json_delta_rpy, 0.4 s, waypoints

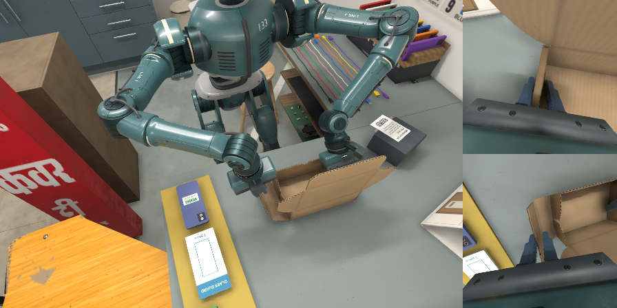R 518 -121 110, 2 22 -98, 7 97 22, 13. L 555 158 22, 57 10 -81, -8 -98 -17, 24. Base. Camera 801 -260 724, -57 15 -81, 34 94 -7

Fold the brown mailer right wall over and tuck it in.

{"right": {"position": {"x": -2.9, "y": -32.2, "z": 17.3}, "rotation": {"roll": 8.2, "pitch": -0.4, "yaw": 0.0}, "grip": 0.42}, "left": {"position": {"x": -0.3, "y": -0.1, "z": -7.9}, "rotation": {"roll": -0.2, "pitch": -0.7, "yaw": 0.0}}}
